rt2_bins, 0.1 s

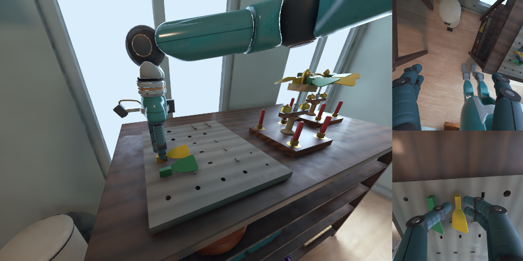R 482 -145 57, -1 0 -100, 97 -23 -1, 22, tips 0 -20 145, 12 18 147, -12 19 146. L 472 244 358, 0 0 -100, 0 -100 0, 126, tips 0 75 145, 12 -74 147, -12 -74 147. Base. Head -35 25. Camera 183 -53 254, 74 -52 -42, -57 -82 0

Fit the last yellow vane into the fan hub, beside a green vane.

0 127 128 123 128 128 128 224 128 130 128 128 126 128 128 126 128 128 128 128 128 128 128 0 128 128 128 128 128 128 128 128 128 128 128 128 128 128
